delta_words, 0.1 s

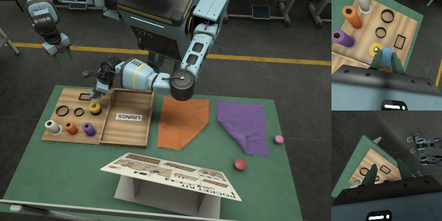R -499 738 750, 0 100 0, 66 0 75, 56. L -341 798 589, -57 82 -6, -9 0 100, 28. Base. Camera 920, 0 85 52, 100 0 0

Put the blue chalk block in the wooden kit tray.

R right 0 L left 48 down 3 away 26 cw 6 close 4
